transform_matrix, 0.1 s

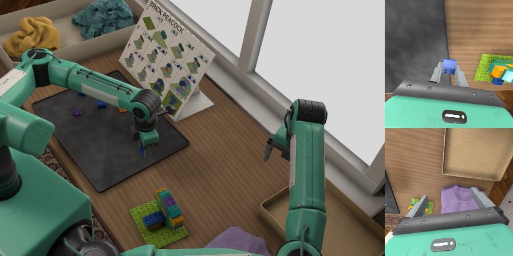R 623 -417 278, -1 0 -100, 0 -100 0, 110. L 534 7 107, 1 0 -100, -51 -86 -1, 31. Camera -204 -578 1225, 60 34 -73, 58 -81 10
right matrix: 1.000 -0.001 -0.005 0.623 -0.001 -1.000 0.001 -0.417 -0.005 -0.001 -1.000 0.278; gripper: 0.110
left matrix: 0.863 -0.506 0.010 0.534 -0.506 -0.863 0.000 0.007 0.009 -0.005 -1.000 0.107; gripper: 0.031

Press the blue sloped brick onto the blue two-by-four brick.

right matrix: 1.000 -0.001 -0.005 0.623 -0.001 -1.000 0.000 -0.417 -0.005 0.000 -1.000 0.278
left matrix: 0.876 -0.483 0.009 0.499 -0.483 -0.876 0.001 -0.024 0.007 -0.006 -1.000 0.127; gripper: 0.000
